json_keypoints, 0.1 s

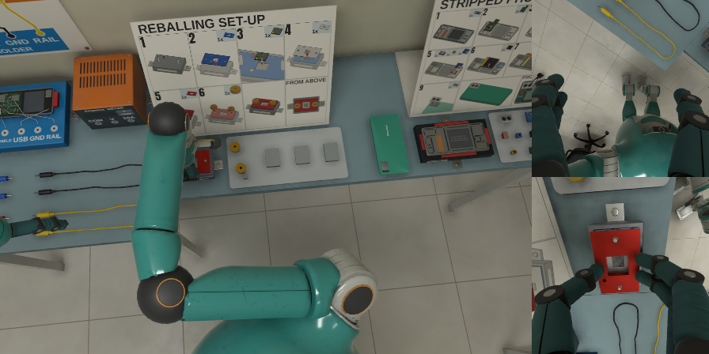R 517 -133 54, 1 0 -100, -86 51 -1, 37, tips 0 -28 146, 12 25 147, -12 26 146. L 468 194 274, 0 0 -100, 0 -100 0, 126, tips 0 75 145, 12 -74 147, -12 -74 147. Base. Camera 162 -96 987, 23 -16 -96, -58 -81 0
{"right": {"points": [515.5, -133.2, 174.3, 541.1, -147.2, 54.5, 492.4, -118.4, 54.1], "thumb": [0.0, -28.2, 145.5], "index": [11.5, 25.2, 146.9], "middle": [-11.5, 25.6, 146.4]}, "left": {"points": [468.3, 193.9, 394.4, 468.4, 120.7, 274.4, 468.3, 266.8, 274.3], "thumb": [0.0, 75.1, 145.4], "index": [11.5, -74.1, 146.5], "middle": [-11.5, -74.1, 146.5]}, "base": [0.0, 0.0, 0.000]}

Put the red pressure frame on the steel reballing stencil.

{"right": {"points": [515.5, -133.0, 168.3, 534.7, -143.4, 48.5, 498.9, -122.2, 48.2], "thumb": [0.0, -17.6, 142.7], "index": [11.5, 15.1, 144.0], "middle": [-11.5, 18.5, 144.7]}, "left": {"points": [468.5, 194.0, 393.9, 468.5, 120.9, 274.0, 468.4, 267.0, 273.9]}}
